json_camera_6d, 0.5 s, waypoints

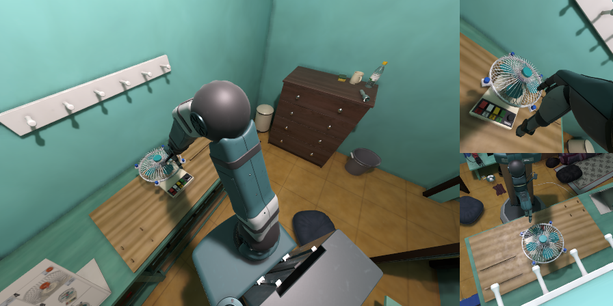R -277 37 772, 0 64 77, -69 -56 46, 62, tips 15 -6 125, 15 99 125, 6 44 74. Base. Camera 1666, 0 -64 -77
{"arm": {"position": [-0.277, 0.037, 0.772], "rotation": [-0.722, 0.530, -0.446, -0.692, -0.556, 0.461], "gripper": 0.062, "thumb": [0.015, -0.006, 0.125], "index": [0.015, 0.099, 0.125], "middle": [0.006, 0.044, 0.074]}, "base": [0.000, 0.000, 0.000]}

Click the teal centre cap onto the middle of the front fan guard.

{"done": true}
